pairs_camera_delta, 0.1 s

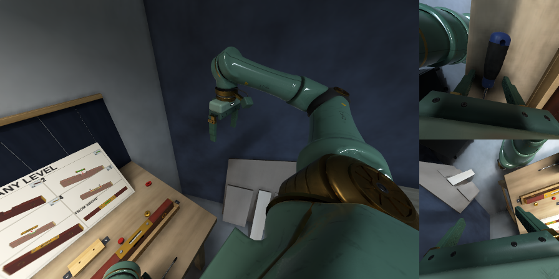R 52 -33 507, 1 80 60, -66 46 -60, 110. L -191 484 418, 0 80 59, -83 -33 45, 60. Base. Head -48 36. Camera 653, 0 -81 -59

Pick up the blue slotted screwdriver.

R: position x=+0 y=+0 z=+0 | L: position x=+0 y=-1 z=+0 grip=-40
